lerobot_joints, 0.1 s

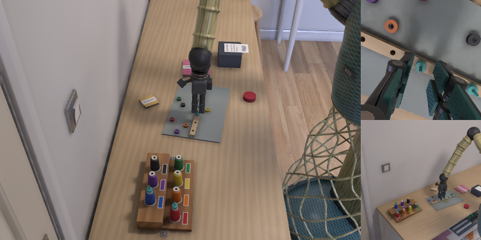R joints 130 26 12 119 -69 -28 75, 621 -279 65, 1 0 -100, -36 -93 0, 30. Torso joints 694. Base. Camera 1066 863 1080, -23 -71 -67, -95 31 0
{"j1.pos": 130.0, "j2.pos": 26.3, "j3.pos": 11.6, "j4.pos": 118.9, "j5.pos": -69.5, "j6.pos": -27.7, "j7.pos": 74.9, "grip.pos": 27, "t1.pos": 693.6, "forward.pos": 0.0, "left.pos": 0.0, "turn_left.pos": 0.0}

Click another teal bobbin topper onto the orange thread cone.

{"j1.pos": 128.5, "j2.pos": 25.3, "j3.pos": 11.0, "j4.pos": 118.5, "j5.pos": -70.4, "j6.pos": -25.9, "j7.pos": 76.0, "grip.pos": 27, "t1.pos": 693.6, "forward.pos": 0.0, "left.pos": 0.0, "turn_left.pos": 0.0}
